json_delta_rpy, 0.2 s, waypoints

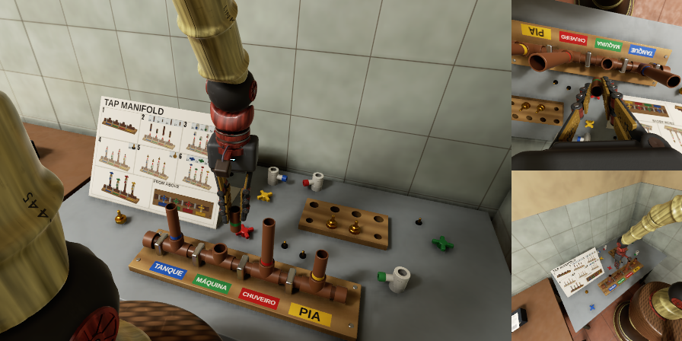R 421 -151 161, 0 0 -100, 16 99 0, 23. Base. Camera -118 -166 638, 82 -4 -57, -4 -100 2

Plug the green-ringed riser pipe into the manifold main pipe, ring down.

{"arm": {"position": {"x": -23.8, "y": 29.7, "z": 2.8}, "rotation": {"roll": 0.5, "pitch": 0.4, "yaw": -0.1}, "grip": 0.00}, "base": {"forward": 0.0, "left": -0.2, "turn_left": 0.0}}
